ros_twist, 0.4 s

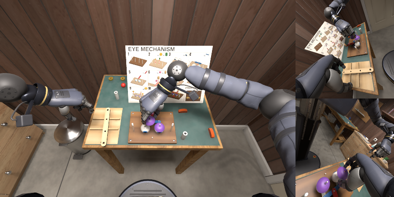R 396 -8 985, -10 12 -99, -60 78 16, 24, tips 15 20 124, 15 74 125, 6 44 68, -10 41 60, -21 40 54. L 388 252 1033, 0 0 -100, -50 87 0, 32, tips 15 -14 125, 15 -79 126, 6 -43 74, -10 -40 66, -22 -39 59. Base. Head 0 52. Camera 125 1 1472, 61 0 -79, 0 -100 0

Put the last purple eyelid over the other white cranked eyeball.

right_twist: {linear: {x: -0.006, y: 0.036, z: -0.062}, angular: {x: 0.00, y: 0.01, z: 0.07}}
right_gripper: {position: 0.009}
right_thumb: {thumb_x: 0.000, thumb_y: 0.000, thumb_z: 0.000}
right_index: {index_x: 0.000, index_y: 0.000, index_z: 0.000}
right_middle: {middle_x: 0.000, middle_y: 0.000, middle_z: 0.000}
right_ring: {ring_x: 0.000, ring_y: 0.000, ring_z: 0.000}
right_little: {little_x: 0.000, little_y: 0.000, little_z: 0.000}
left_twist: {linear: {x: 0.000, y: 0.000, z: 0.000}, angular: {x: 0.00, y: 0.00, z: 0.00}}
left_gripper: {position: 0.033}
left_thumb: {thumb_x: 0.000, thumb_y: 0.000, thumb_z: 0.000}
left_index: {index_x: 0.000, index_y: 0.000, index_z: 0.000}
left_middle: {middle_x: 0.000, middle_y: 0.000, middle_z: 0.000}
left_ring: {ring_x: 0.000, ring_y: 0.000, ring_z: 0.000}
left_little: {little_x: 0.000, little_y: 0.000, little_z: 0.000}
cmd_vel: {linear: {x: 0.000, y: 0.000}, angular: {z: 0.000}}
head: {pan: 0.00, tilt: 0.00}
